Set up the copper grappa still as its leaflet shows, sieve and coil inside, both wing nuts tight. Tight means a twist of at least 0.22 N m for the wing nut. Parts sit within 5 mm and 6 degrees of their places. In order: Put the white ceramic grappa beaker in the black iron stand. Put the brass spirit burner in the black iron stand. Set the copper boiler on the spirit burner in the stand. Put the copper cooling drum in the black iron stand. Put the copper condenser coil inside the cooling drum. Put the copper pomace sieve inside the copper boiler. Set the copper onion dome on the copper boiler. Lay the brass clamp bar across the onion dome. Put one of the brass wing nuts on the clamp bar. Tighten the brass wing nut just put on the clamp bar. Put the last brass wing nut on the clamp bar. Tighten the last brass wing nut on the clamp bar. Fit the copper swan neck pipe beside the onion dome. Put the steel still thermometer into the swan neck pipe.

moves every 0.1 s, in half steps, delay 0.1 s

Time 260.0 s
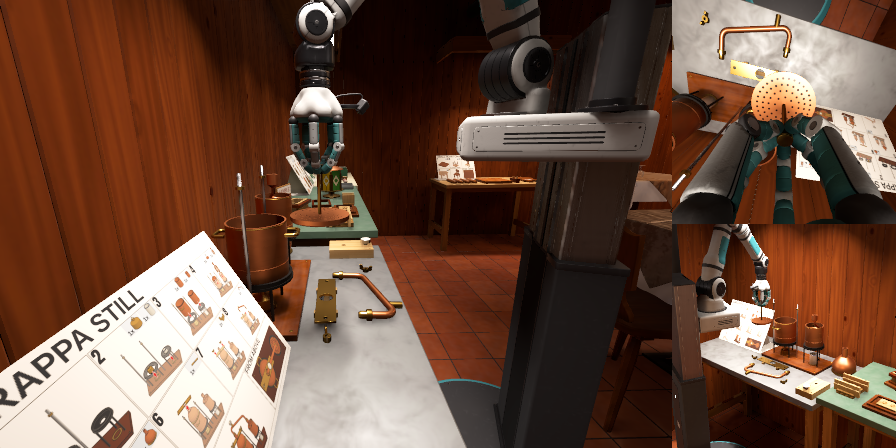C515 R487511413500600499434499425012t500486646i515495647m509512646r492511647l487496646e564384429

R419490556503516500500
R408498538501514501500
R403504523501512501500
R411508511
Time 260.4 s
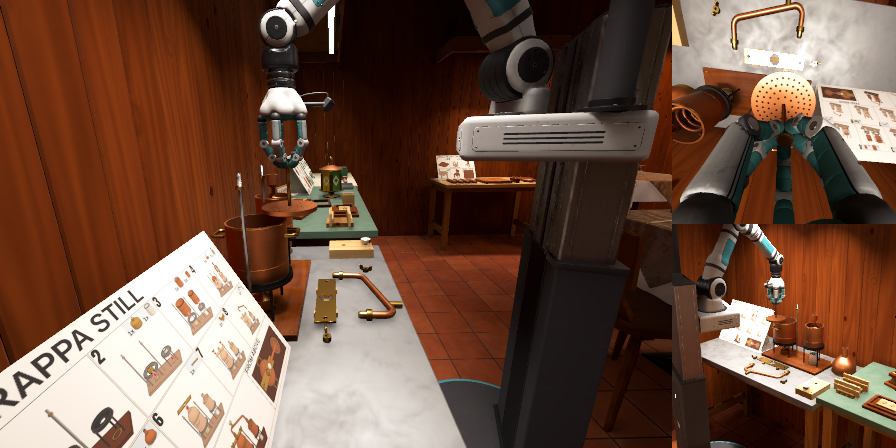C515 R466511422501600500426501433012t500486646i515495647m509512646r492511647l487496646e550391431

R427508503500502503500
R449506500
R467502500i464514468r525470469
R483500501
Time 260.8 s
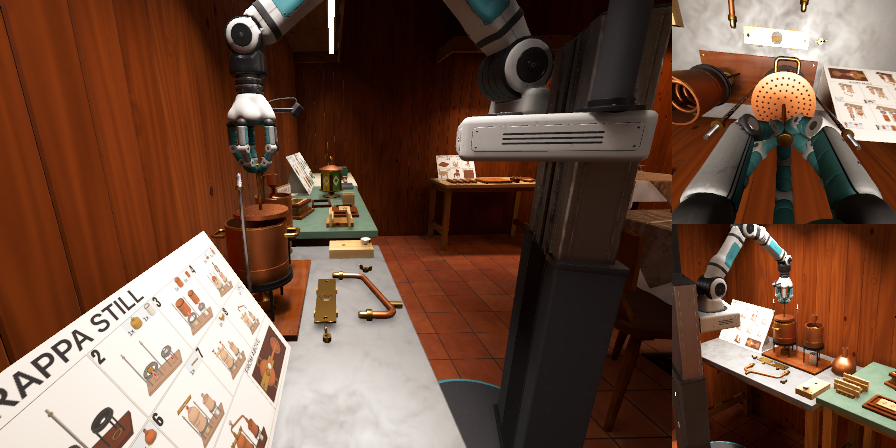C515 R453513422500600500425500433012t500486646i515495647m509512646r492511647l487496646e541399430

R493498502
hold
hold
R503496500
hold
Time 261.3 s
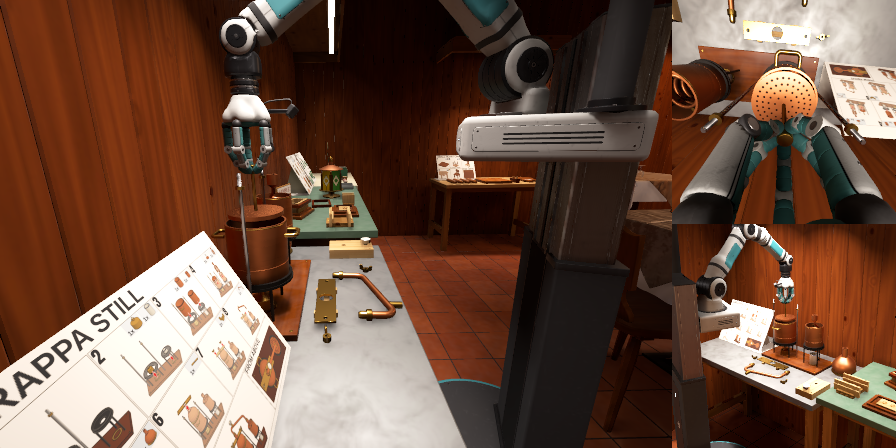C515 R452513422500600500425500433012t500486646i515495647m509512646r492511647l487496646e540399430

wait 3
Ri464515468m479468468r525471469l533510471
R504496501
hold
R504496501
hold
hold
R503508503497500500500
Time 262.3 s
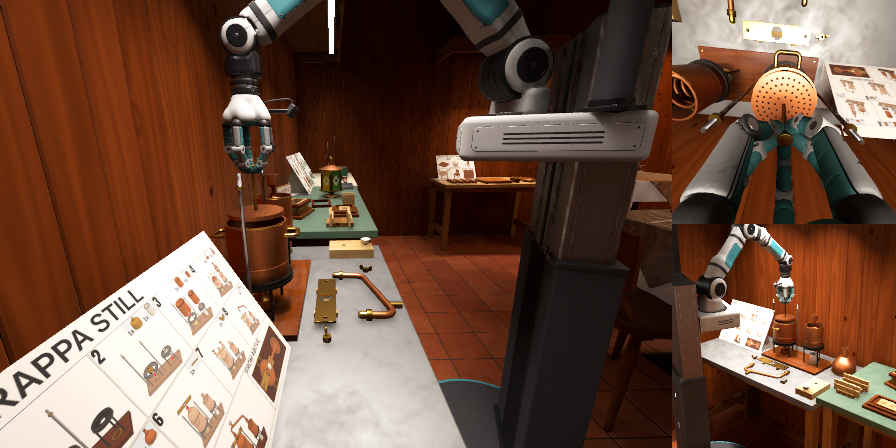C515 R452513422500600500425500433012t500486646i515495647m509512646r492511647l487496646e541399430

R503522503496500502500
R503536503
R501544501
R503554500
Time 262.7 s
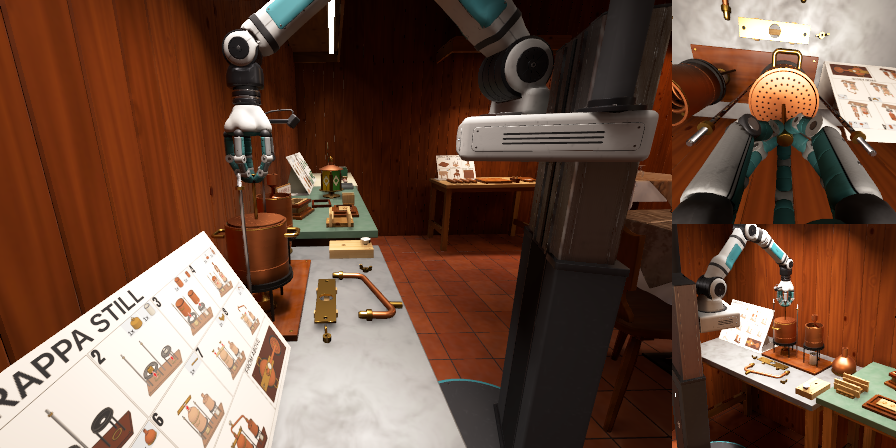C515 R452521422500600498425499434012t500486646i515495647m509512646r492511647l487496646e538402430

R503562500
R504566501
R503564503
R503564503
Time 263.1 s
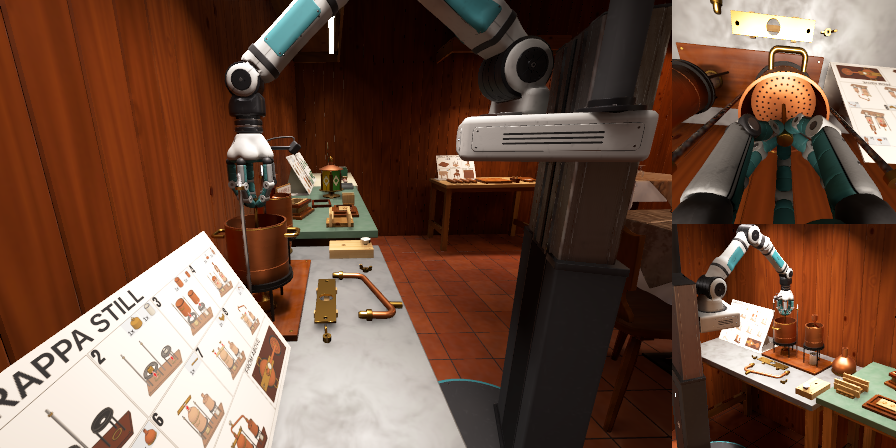C515 R452536422500600498425499433012t500486646i515495647m509512646r492511647l487496646e532409430

R501562501
R503552500
R504538501
R504522501t501525482m479467467r525471470l533509472
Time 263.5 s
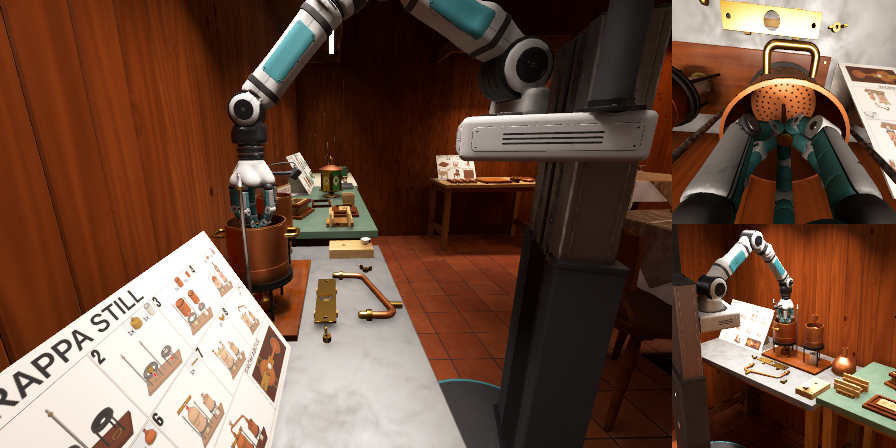C515 R452549422500600498425499433012t500486646i515495647m509512646r492511647l487496646e527416430

R503508503
R501502501
hold
hold
Rt500513492i479509486m488481486r514484487l518505488
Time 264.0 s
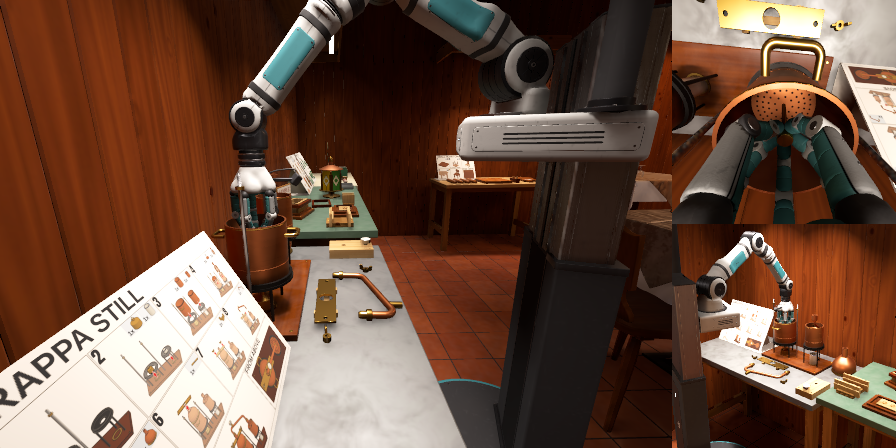C515 R452550422499600498425498433013t500486646i515495647m509512646r492511647l487496646e526417430

Rt500499500i499500500m500499500r500499500l501500500
R504496501i501500500m500501500r500501500l499500500
R504498501
Rt500500499m500500499r500500499l500500499
Ri500500499m500500499r500500499l500500499
Rt500496499i504499499m503503499r498504499l496498499
R501490501t500497500i503499499m502501499r498503499l497499499
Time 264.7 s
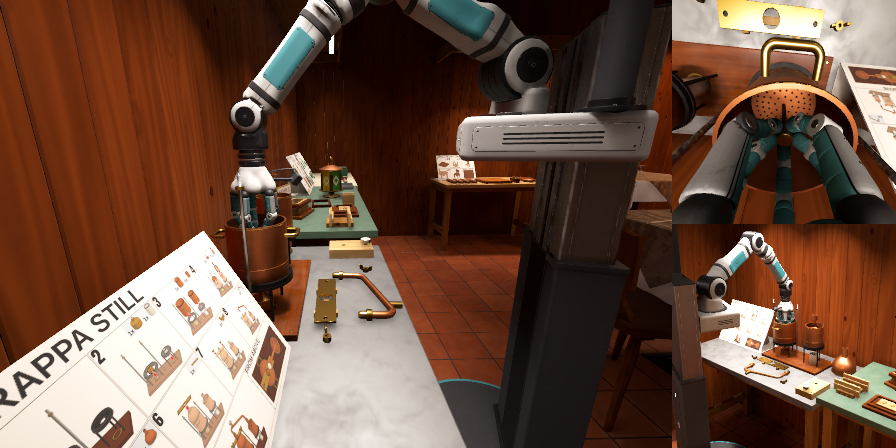C515 R452550422499600498425498433018t500483646i517494647m510514647r490513647l485495646e526417429

R501462501t500495501i505499500m503504500r496506500l494498500
R503430503499502501500t500493501i506498500m504506501r495507500l492498501
R504398504498506511500t500490501i509497500m505508501r494508500l490497501
R505380510497508521500t500489500i510497500m506509500r493509500l489496501
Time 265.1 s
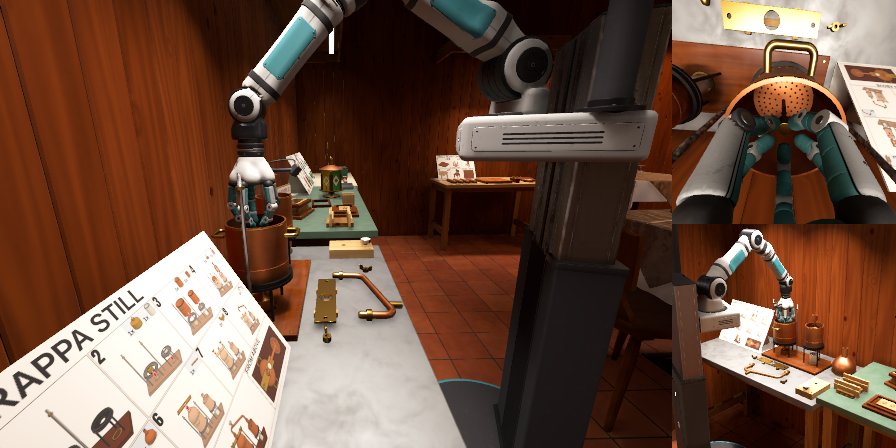C515 R452540422498600498425497434032t500476647i523493646m514519646r486519646l478493646e533407430

R507372520497510530500t500488500i511496500m507510500r493509500l489496500
R505378537497512533500t500488500i511496500m507510500r493510500l489496500
R501394561499512531500t500490500i510497500m507509500r494509500l490497500
R497418584500514527500m504506500
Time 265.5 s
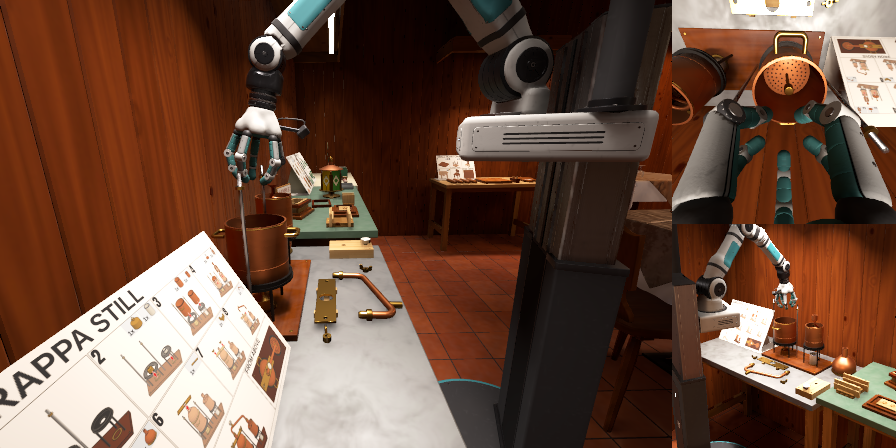C515 R452513428474597497422478441059t500461647i535488646m522530646r478530646l465489646e552390435

R495454606504516517500t500498500
R496484621505516507500l498499500
R494504625503516503500
R493512626503516503500
